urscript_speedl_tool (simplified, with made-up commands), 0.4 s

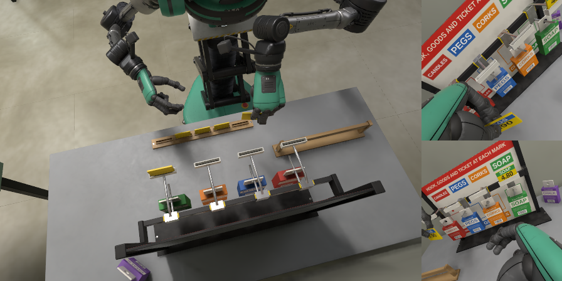R -114 619 403, 90 44 -4, -7 3 -100, 51, tips 15 14 124, 24 80 125, 7 79 125, -10 40 66, -22 40 59. L 108 578 319, 0 100 1, -5 -1 100, 0, tips 15 -39 125, 24 -52 126, 6 -54 125, -10 -43 56, -22 -42 51. Base. Camera 1605, -3 92 39, 100 3 0

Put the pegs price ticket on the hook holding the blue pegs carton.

right: speedl(in_tool([0.000, 0.000, 0.000, 0.00, 0.00, 0.00]), a=5)
right: rq_move(120)
right: set_thumb([0.000, 0.000, 0.000])
right: set_index([0.000, 0.000, 0.000])
right: set_middle([0.000, 0.000, 0.000])
right: set_ring([0.000, 0.000, 0.000])
right: set_little([0.000, 0.000, 0.000])
left: speedl(in_tool([0.025, -0.179, -0.101, 0.01, -0.01, -0.26]), a=5)
left: rq_move(255)
left: set_thumb([0.000, 0.000, 0.000])
left: set_index([0.000, 0.000, 0.000])
left: set_middle([0.000, 0.000, 0.000])
left: set_ring([0.000, 0.000, 0.000])
left: set_little([0.000, 0.000, 0.000])
set_base([0.000, 0.000, 0.000])
